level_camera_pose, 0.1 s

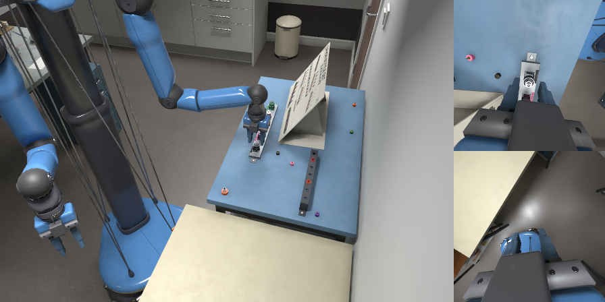R -469 838 480, 12 97 -22, -88 0 -47, 40. L 79 941 994, 1 100 0, -93 0 35, 40. Base. Camera 1067, -3 71 71, 100 4 0
R383710370512597478412500453040 L520735498501600500407500535040 B500500500

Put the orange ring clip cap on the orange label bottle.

L516733493500600501403500525052
